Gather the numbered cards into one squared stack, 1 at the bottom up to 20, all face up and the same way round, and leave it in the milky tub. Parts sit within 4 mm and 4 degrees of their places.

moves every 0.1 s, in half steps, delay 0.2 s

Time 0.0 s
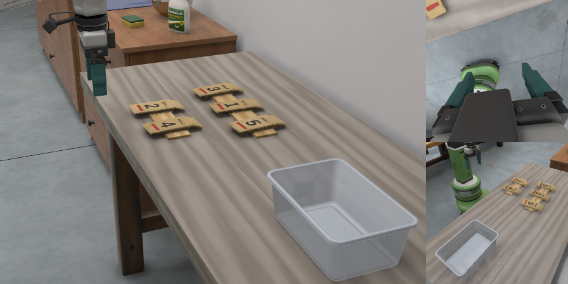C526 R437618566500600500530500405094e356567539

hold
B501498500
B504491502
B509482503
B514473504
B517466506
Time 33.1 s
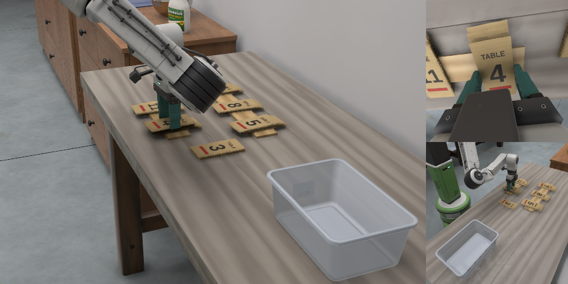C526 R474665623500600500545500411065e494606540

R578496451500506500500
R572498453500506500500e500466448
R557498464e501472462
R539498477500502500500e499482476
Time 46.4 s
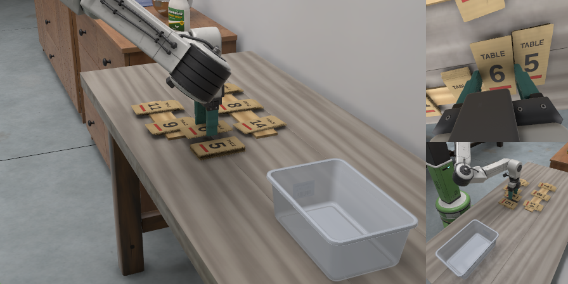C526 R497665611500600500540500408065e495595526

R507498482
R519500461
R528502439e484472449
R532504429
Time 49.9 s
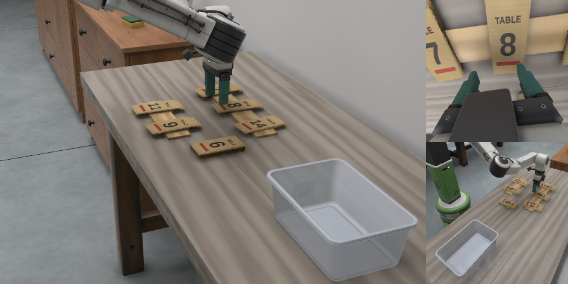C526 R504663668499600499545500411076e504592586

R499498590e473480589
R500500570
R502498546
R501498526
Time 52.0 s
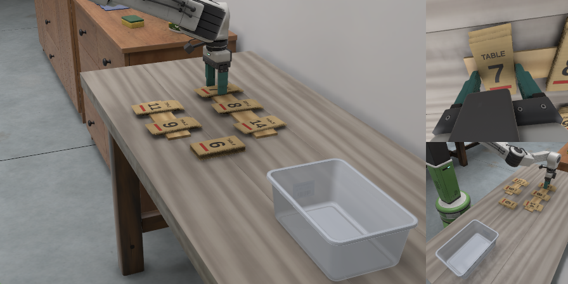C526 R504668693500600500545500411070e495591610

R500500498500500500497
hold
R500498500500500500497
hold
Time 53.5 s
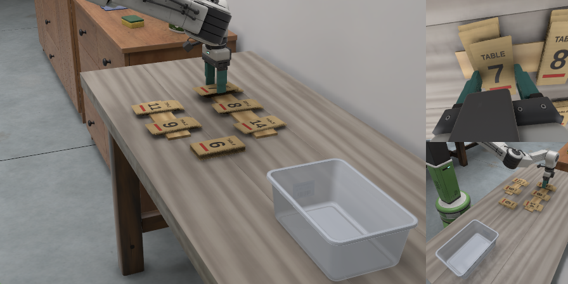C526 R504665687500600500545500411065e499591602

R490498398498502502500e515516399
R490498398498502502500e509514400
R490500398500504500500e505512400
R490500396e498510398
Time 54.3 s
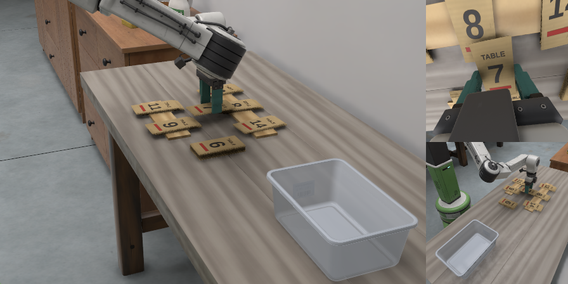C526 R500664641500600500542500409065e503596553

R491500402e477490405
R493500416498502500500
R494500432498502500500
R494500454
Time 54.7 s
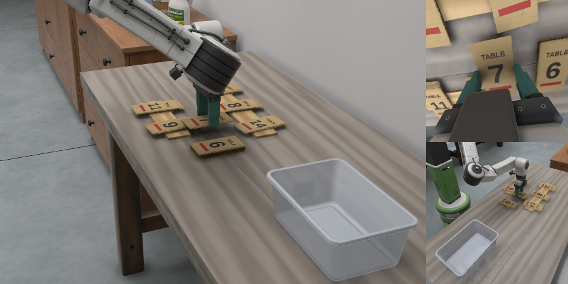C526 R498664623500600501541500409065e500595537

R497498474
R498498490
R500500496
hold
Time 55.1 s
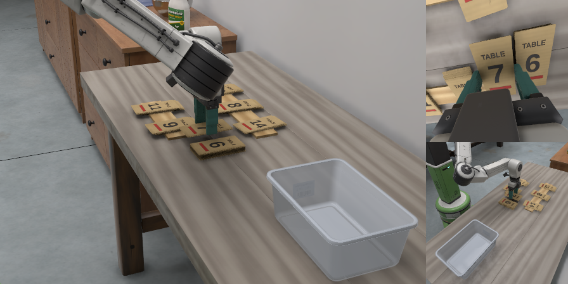C526 R497664612500600500540500408065e496594527

hold
hold
hold
R509498482
R519498461
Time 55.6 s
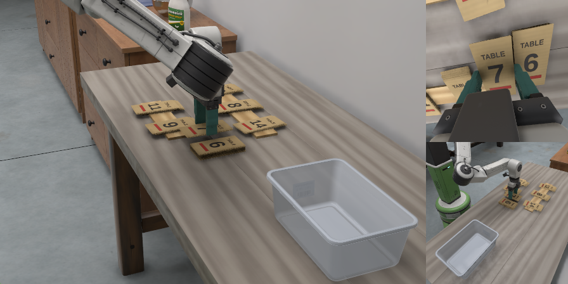C526 R497664611500600500540500408065e496594527

R528500439
R532502431e476472441
R526506443e480476453
R517510463e487488472
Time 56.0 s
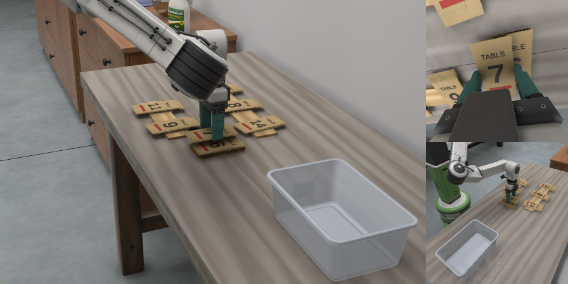C526 R502664602500600500540500408065e494591520

R507512484
R502510494500500500517
R500506500
R500504500
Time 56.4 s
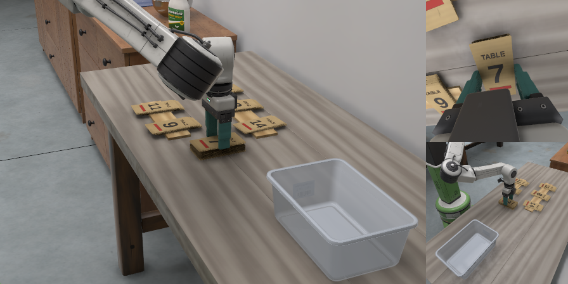C526 R505666595500600500540500408065e491588513

hold
hold
hold
hold
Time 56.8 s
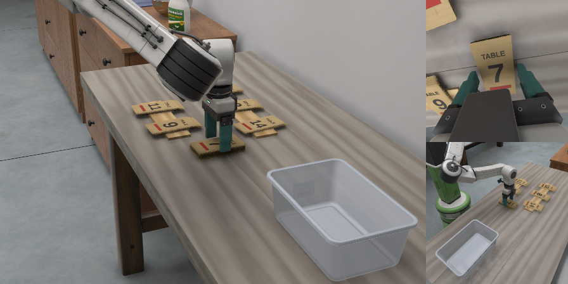C526 R505667595500600500540500408082e490589513

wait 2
R484510495
R472520489
R478520491
R494514496
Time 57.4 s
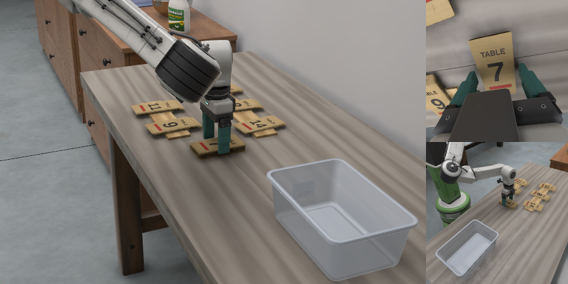C526 R502669594500600500540500408082e489590512

R500508500
R500504500
hold
hold
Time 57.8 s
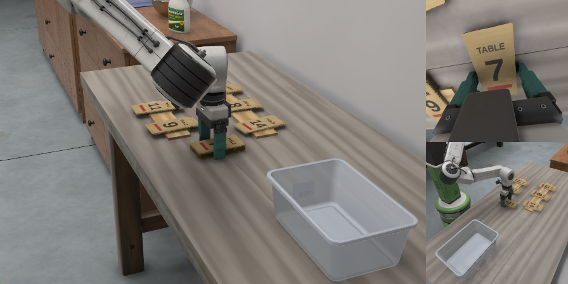C526 R501671594500600500540500408082e488592512

R500498500500500500468
R500500500
hold
hold
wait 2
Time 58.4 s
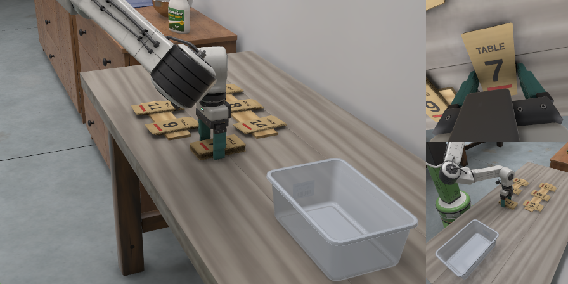C526 R501672594500600500540500408073e488592512

hold
hold
R500490500
R500478500
R500460500
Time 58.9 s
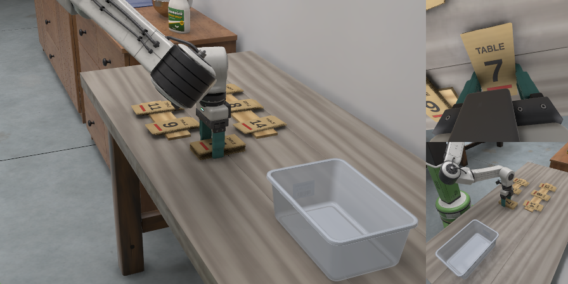C526 R501671594500600500540500408066e488591512

R502444498500502500500
R506426492500514500500e505464484
R509414482500526500500e501456476
R519416469500534500500
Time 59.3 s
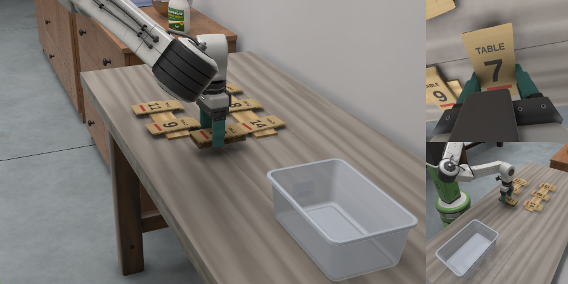C526 R501662593500600500539500408066e489588510

R528426455500538502500
R536444439500538502500
R544460428500538500500
R549478422498538500500
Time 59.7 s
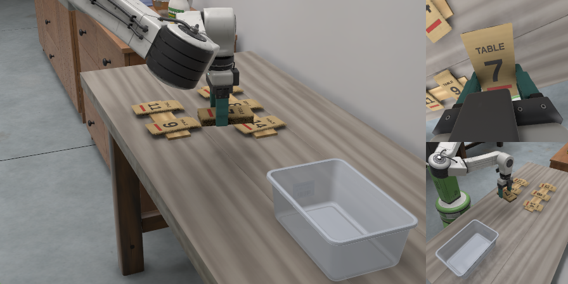C526 R506645586500600500514500401066e487580504

R549490420498538500500e461482461
R549496420500538500500e461486465
R549498418500538498500e461490469
R549500418500536498500
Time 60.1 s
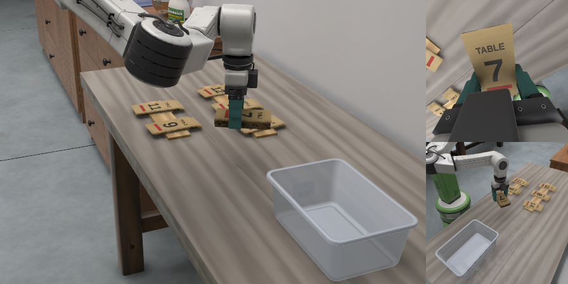C526 R518641567500600500482500402066e476575492

R551500418500536500500
R551500420500538500500
R549498420498538500500
R549498420498538498500e488492490
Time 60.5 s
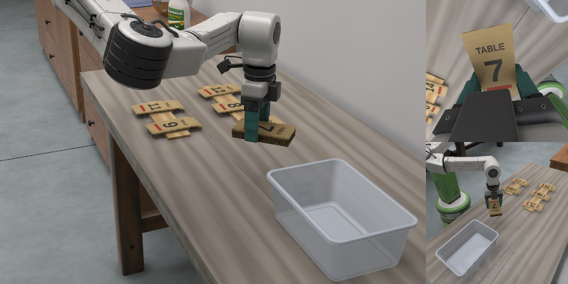C526 R527641552500600500459500409066e471574489

R551498418500538498500e492490492
R549500418500538500500e496494496
R549500418500538500500e500498500
R549500420500536500500e504498502
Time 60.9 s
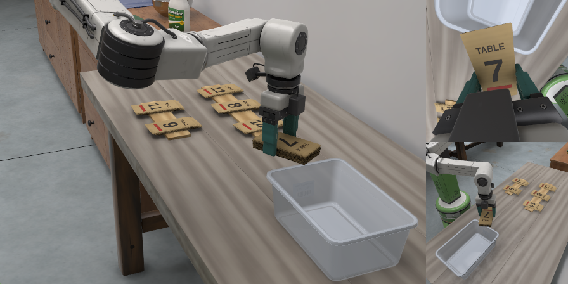C526 R540641533500600500432500426066e468573486

R549498420498536498500e512498506
R549498420498538498500e516496507
R549498422500536498500e522498511
R544498430500530500500e520494511
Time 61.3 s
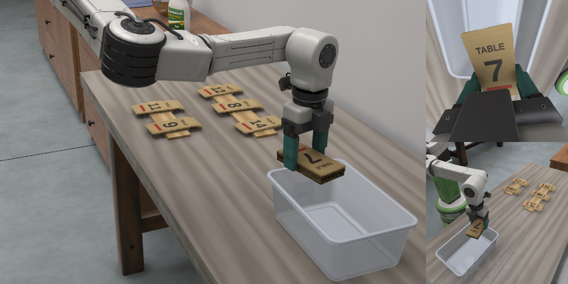C526 R549641518500600500417500444066e469572487

R536500443500522500500
R525498459498512498500
R515498473
R508498488
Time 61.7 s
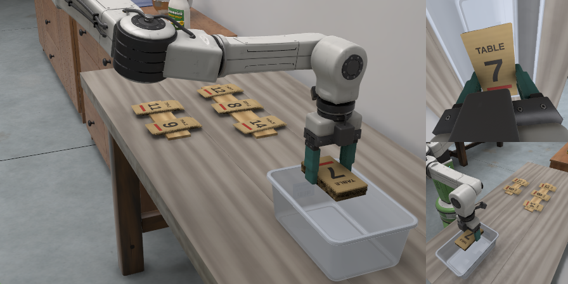C526 R558641504500600500407500462066e473572490

R502500496500500500500
hold
hold
hold
R500522502
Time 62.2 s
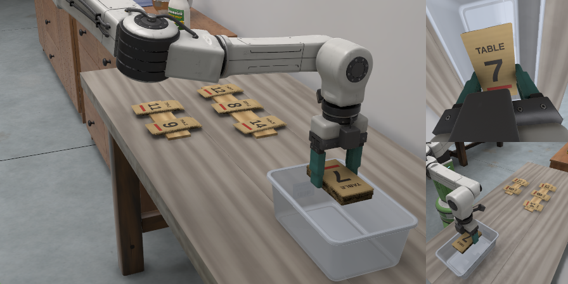C526 R559641501500600500407500463066e474572490

R500550500
R500580500e507536516
R502594500500500500500
R502590500
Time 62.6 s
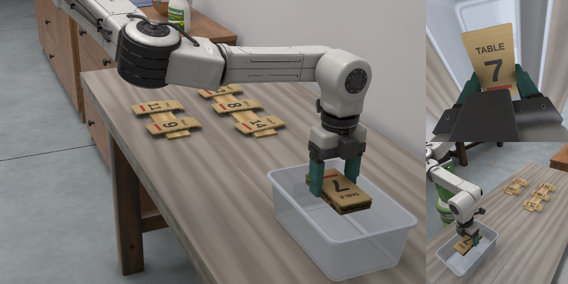C526 R559650501500600500407500463066e475576492

R500574500
R498552500
R500538500
R500524500
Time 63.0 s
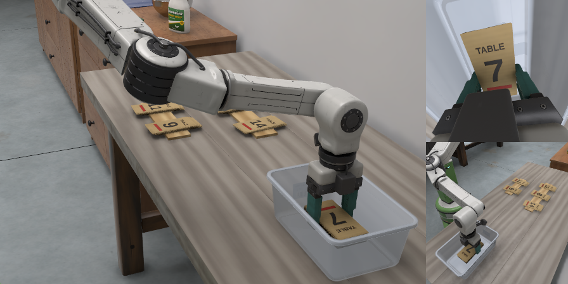C526 R559667501500600500407500463066e477585497

R500514500500500500510
R500506500
R500502500
hold
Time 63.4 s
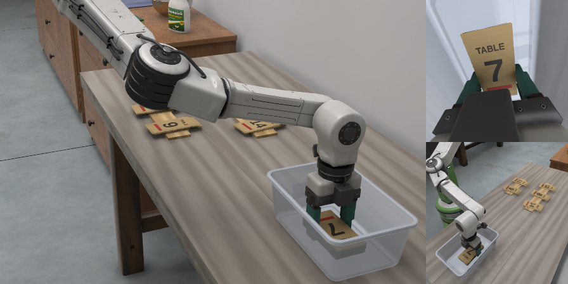C526 R560671501500600500407500463066e477587499

hold
hold
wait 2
R500486500e500486494
R500470500e498478488
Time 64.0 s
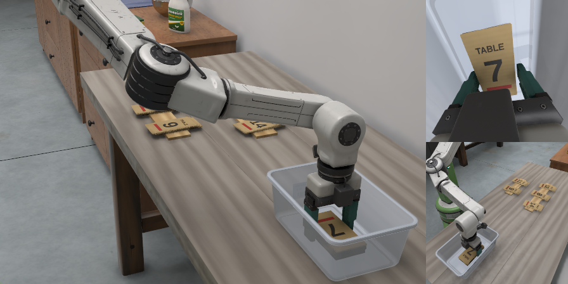C526 R560671501500600500407500463076e477587499

R500448500e493474482
R498430506e489466476
R497410516e489460474
R491402532e489454474
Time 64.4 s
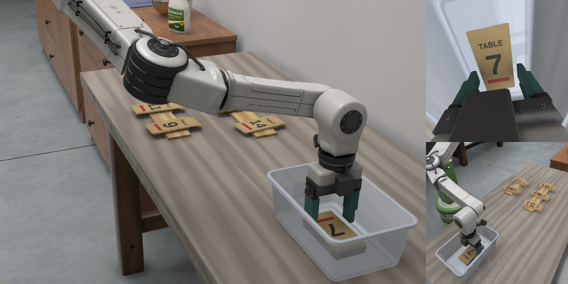C526 R560663502500600500407500463076e477584496

R486414559500492500500e491460480
R479434579500484500500e496468486
R475462597500476502500
R474482605500470502500
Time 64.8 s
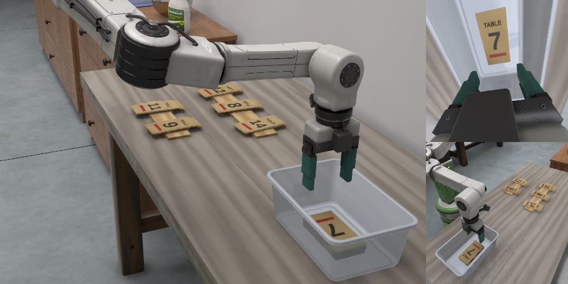C526 R557644511501600499409500459076e474575491

R474496609502466502500
R472502609502466500500e523506517
R472506609500468500500e525504519
R474508609500468500500e531510527
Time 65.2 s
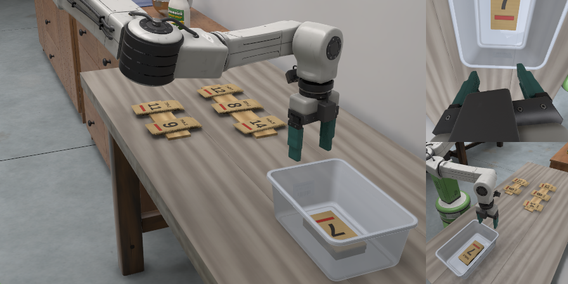C526 R551641533500600500420500440076e476574492

R474512609500468500500e533512531
R472514609502468500500e537510535
R472514609502468500500
R472516607500468502500
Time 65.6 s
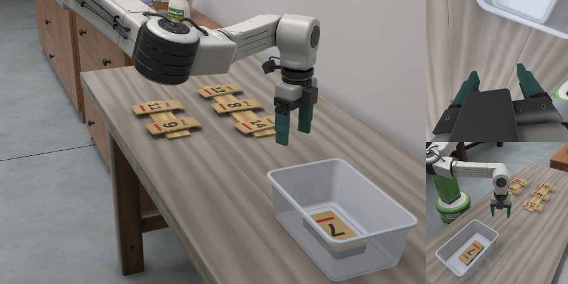C526 R545643556500600499436500423076e482575497

R474516607500468500500
R474518607500468500500e544510557
R472518607500468500500e546508562
R474518607500468500500e544510566
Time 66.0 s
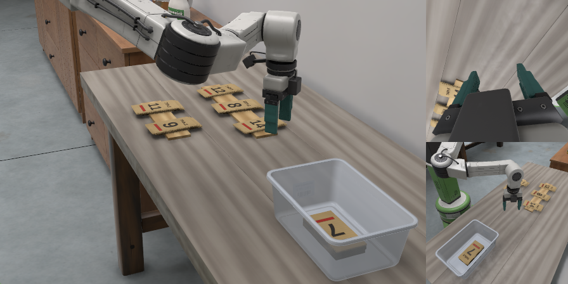C526 R539647582500600500459500409076e493579510

R474516609502468500500e540514571
R474516607502468500500e539512577
R472518607500468500500e537512583
R472518607500468500500e535510587
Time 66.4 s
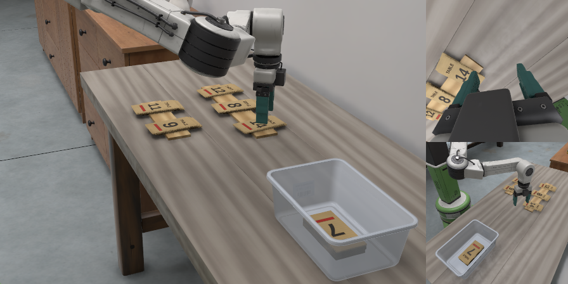C526 R533651605500600500482500402076e502581526

R472516607500466500500e531508591
R472516607502466500500e525508593
R474516609502468500500e519508597
R474516607500468500500e515504600
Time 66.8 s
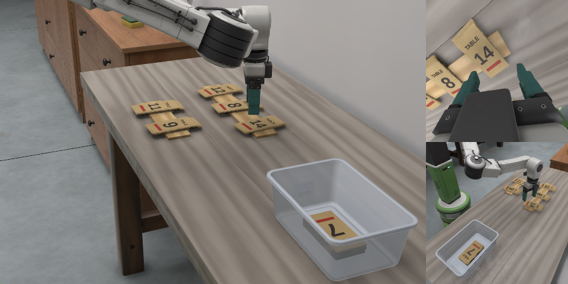C526 R527654625500600499503499400076e507583540

R474518607500468500500e510504602
R474520603502470500500e503504600
R477522587502478500500
R482522567500486500500
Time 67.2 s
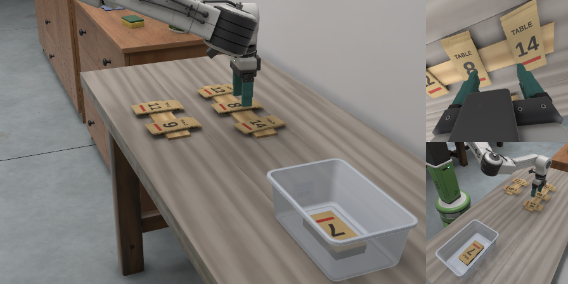C526 R521659651500600499529500404076e510584567

R489520542
R495516522
R498508506502500498500
hold
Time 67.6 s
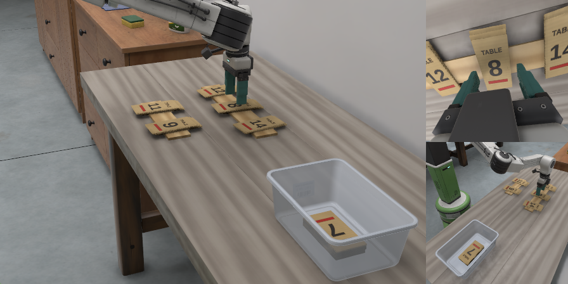C526 R518663661499600499535499406076e509586577

hold
hold
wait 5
R500512500500502500500
R500522500500504500500
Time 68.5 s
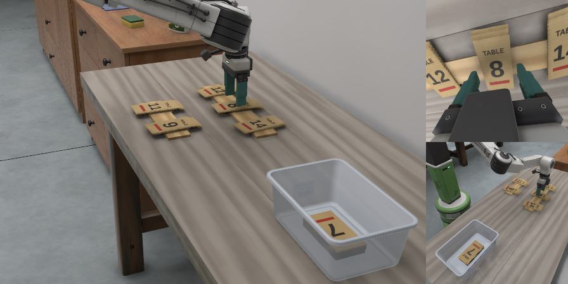C526 R518663661500600500535500406076e508587577

R498522500
R500514500500502500497
R500508500
R500504500
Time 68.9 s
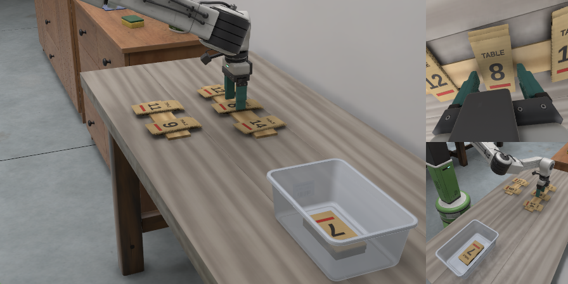C526 R518667661500600500534500406076e507589578

hold
hold
R500498498500500500497
hold
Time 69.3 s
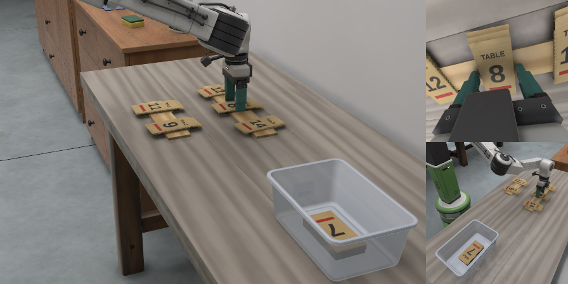C526 R518668661500600500533500406073e507589578

R500500500500500500497
hold
R500500500500500500497
hold
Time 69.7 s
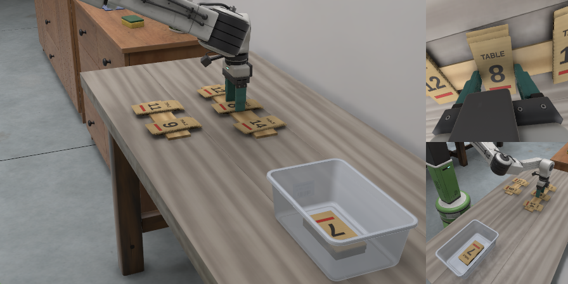C526 R518668661500600500533500406067e507589578

hold
hold
R496490494
R494482486e507488484
R487482466500498500500e509488464
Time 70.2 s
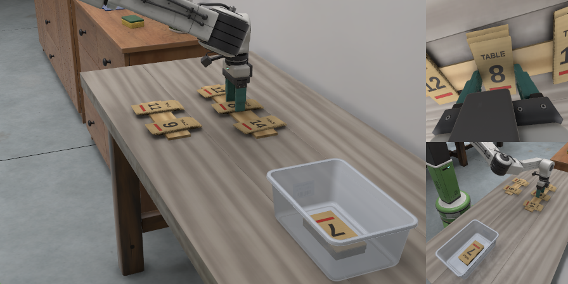C526 R518668661500600500533500406065e507589578

R476486445e506496440
R465490421500496500500e501502416
R459494407e497504404
R456498399500496500500e490504398
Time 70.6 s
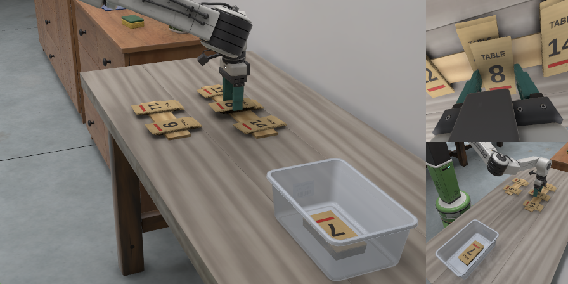C526 R515665654500600500534500406065e509588570

R454500398500496502500e484502398
R454500398498496502500e479498401
R457500401498496500500e475496407
R463500415500496500500e475492419
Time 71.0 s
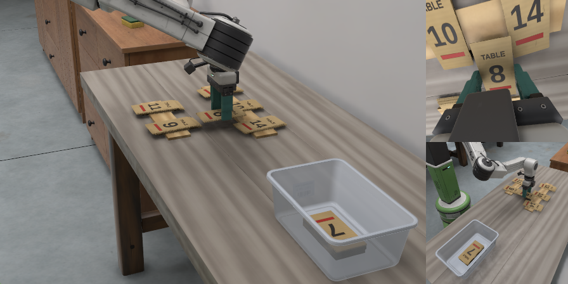C526 R505664630500600500537500407065e506588543

R472500433500496502500
R480500455
R487500474
R494500488
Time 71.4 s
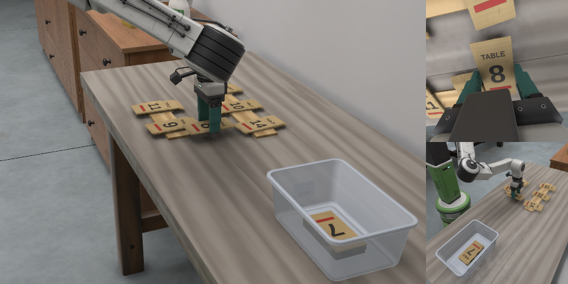C526 R498664614500600500540500408065e501587529

hold
hold
hold
R511500480
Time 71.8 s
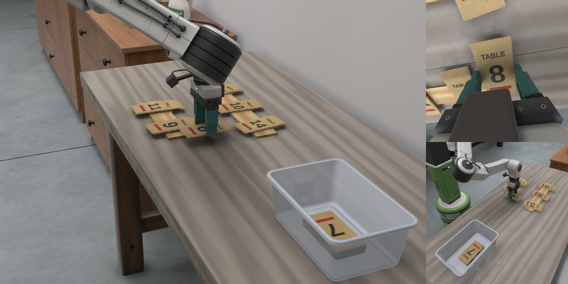C526 R497664611500600500540500408065e500587528

R521500457
R532506433
R535514425e474474439
R526524443
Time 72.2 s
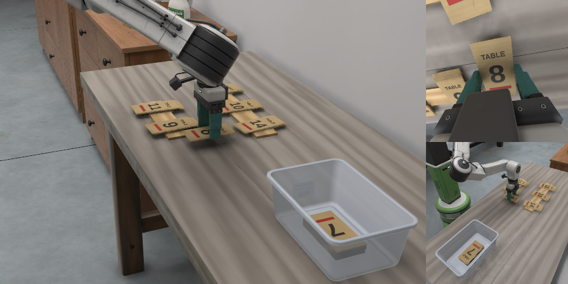C526 R500665605500600500540500408065e499585524

R513528472
R504522492
R502514496500500498510
hold
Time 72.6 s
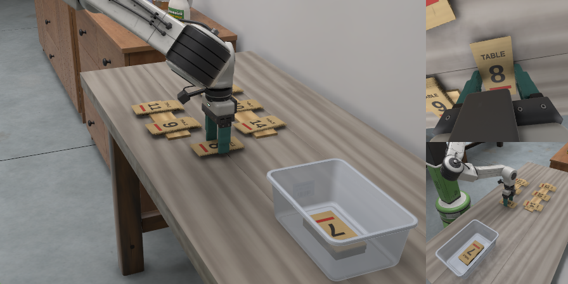C526 R505670596499600500540500408065e495583515

R498504500
hold
hold
hold
